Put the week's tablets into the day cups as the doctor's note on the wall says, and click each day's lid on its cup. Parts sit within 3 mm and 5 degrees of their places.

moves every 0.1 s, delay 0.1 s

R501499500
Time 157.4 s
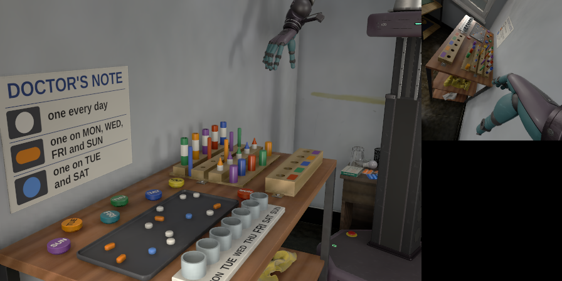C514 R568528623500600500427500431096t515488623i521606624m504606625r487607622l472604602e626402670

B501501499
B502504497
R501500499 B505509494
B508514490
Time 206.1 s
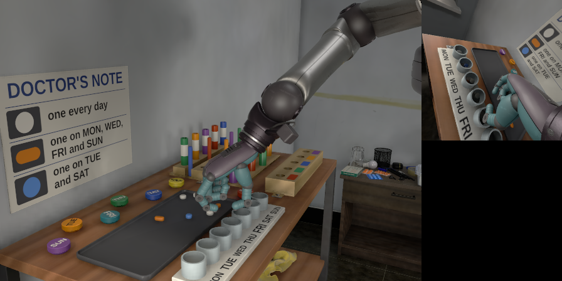C514 R505585434501600501404501474014t518526607i517568607m506543573r490540565l478540557e585487499

R485510539499475500500
R485516535500475501500l501499501
R487521529500476501500
R491521519500482501500
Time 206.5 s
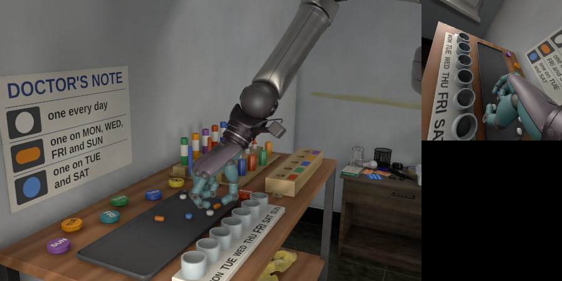C514 R501589447501600501415501448015t518526607i517568607m506544574r490540566l478539559e565466489

R496519510500488501500
R500512504
R502507501500498500500
R501502499
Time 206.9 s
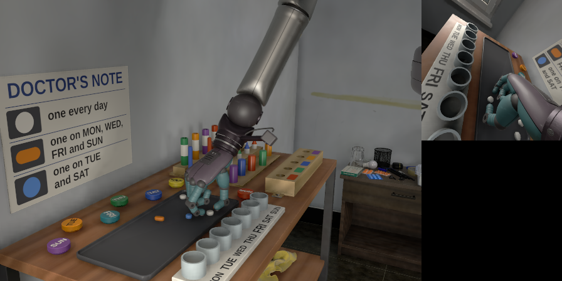C514 R499595450500600501422500437015t518526607i517568607m506544574r490540566l479539559e559466485

hold
hold
hold
Rt500505500i501496501
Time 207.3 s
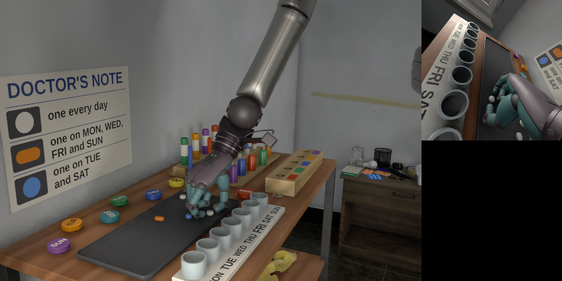C514 R499595450500600500423500437014t518526607i517568607m506544574r490540566l479539559e558466485

hold
Ri500495501
Rt500502500i500495500
Ri500495500
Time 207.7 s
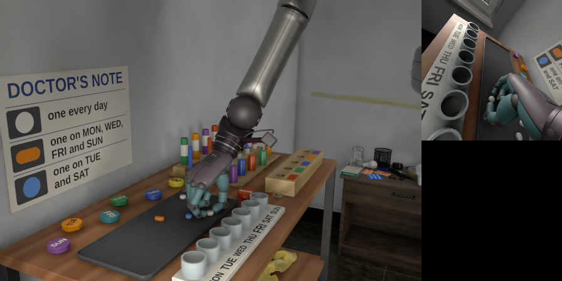C514 R499595450500600500423500437007t518531607i518563608m506544574r490540566l479539559e558466485

Rt500502500i501495500
Rt500503500i501495500
R501500500t500500499i500499499
Rt500502498i500498498m500500497r500500497l500500498
Rl501500497
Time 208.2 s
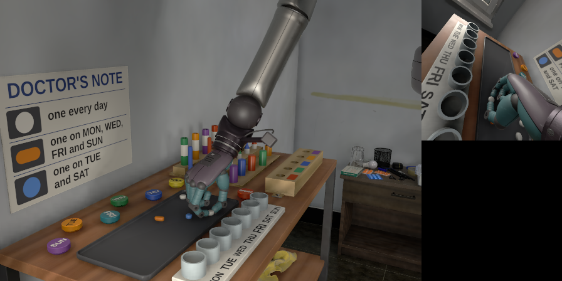C514 R499595450500600500422500437004t517532607i519558608m506544574r490540566l479539559e558466485

R501496500500501500500t501504498i501496499m500500497r500500497
R501490499500503500500m500500497r500500497l501501497
R502484497500508500500t500503499m500500497r500500497
R505479495500514500500m500500497r500500497l500500498
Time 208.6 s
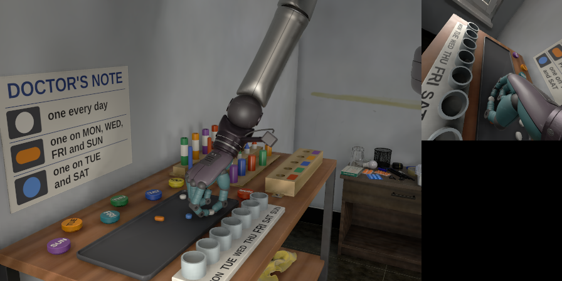C514 R499595450500600501422501438003t518533606i519559608m507544570r490540562l479539556e559466485

R510478491500520500500m500500497r500501497l500500498
R514478487500523500500e571541541
R517482484500524500500m500501498l500501499
R518485483500524500500e577575528
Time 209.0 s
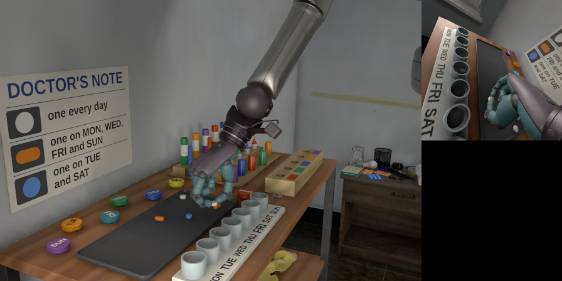C514 R502588448501600500412501453003t518533606i519558608m507544566r490541559l479540553e572469494

R519490483500524501500r499501499l500501499
R519493482500525501500
R520497481501525501500
R520499480501525500500e529562489
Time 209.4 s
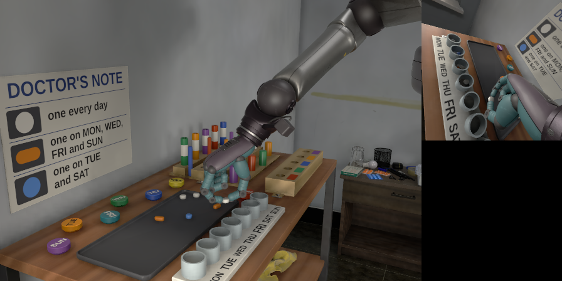C514 R508585442501600500402501478003t518533606i519558608m507545565r490542558l478541552e595493500

R518502481501522500500e521552489
R515503485500515501500e514539488
R511504490500509501500
R507503494
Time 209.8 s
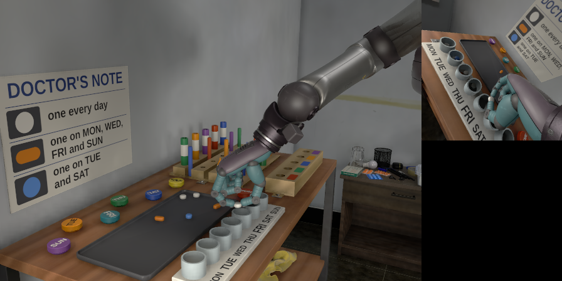C514 R514585436500600500400500504003t518533606i519558608m507545565r490542557l478541552e604512496

hold
hold
hold
hold
hold
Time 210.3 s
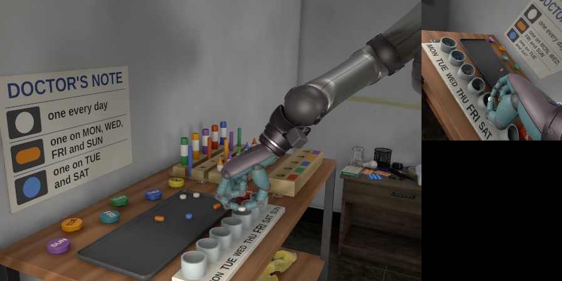C514 R515586435500600500400500507003t518533606i519558608m507545565r490542557l478541552e604513496

R500501500t500501500i500498499
R500502500t500499500i500499500
Rt500498500i500502500
Rt500496501i500504500
R497496500t499491500i499512499m500499502r500500502l500500502
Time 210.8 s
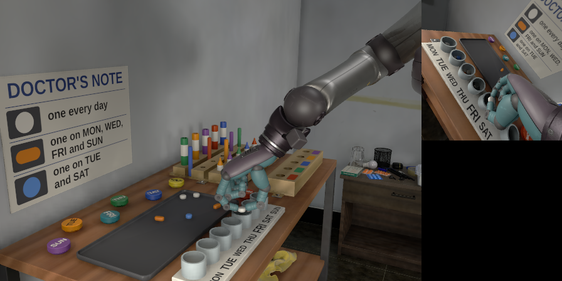C514 R515586435500600500400500506005t518532607i519559609m507545565r490542557l478541552e604513496

R490491502i498510499m500499505r500500503
R474490505500501499500t499496499i499506499m500499507r500499504l501497503e477493500
R457492509501502500500m500500506r500500504l501498503e465495497
R443498510500503500500t500501500l501499503e456499493
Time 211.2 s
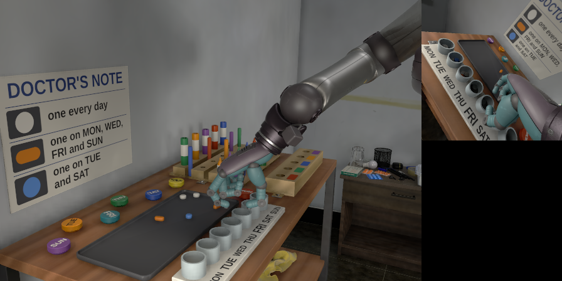C514 R512585436500600500400500507018t517523607i517570607m507544570r490541560l478540555e601512496

R434503512500504500500i500499500m500500502r500500502l500500502e450500489
R431509513500504500500r500500502l500500502e444493487
R432513513500505500500l500500502e442488485
R442518511500504501500r500500502e448488484
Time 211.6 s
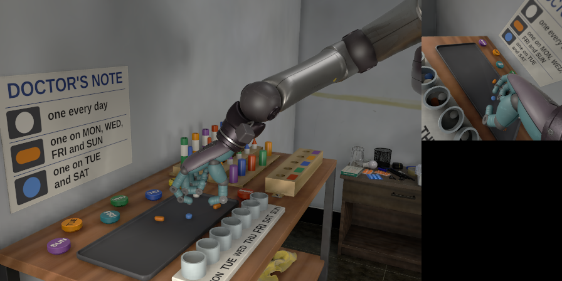C514 R489586440501600500401501511017t517524607i517569607m507544574r490541564l478539558e581509493

R455522509500504501500r500499501e456489484
R472523506e470496487
R485520503
R494513501
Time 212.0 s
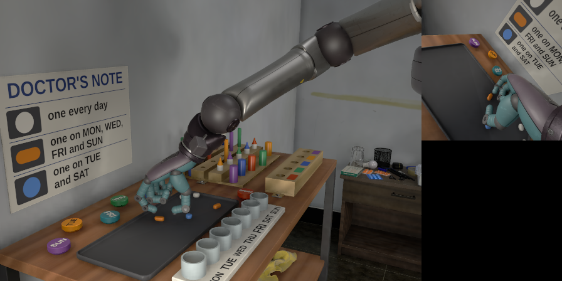C514 R475592443501600500401501514017t517524607i517569607m507543574r490541566l478539559e570507489

R499507500
hold
hold
Ri500501501
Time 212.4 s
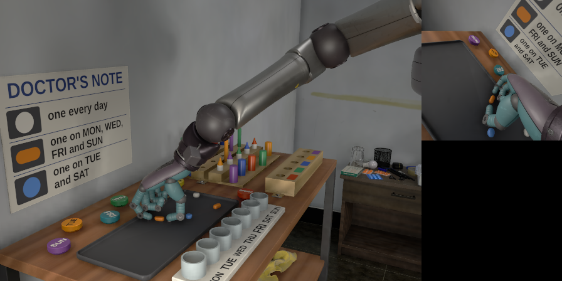C514 R474595443500600500401500515017t517524607i517569607m507543574r490540566l478539559e569508488

Rr500500501
Rt500505500i500496501
hold
Ri500495501
Ri500495501
Rt500501500i500495500
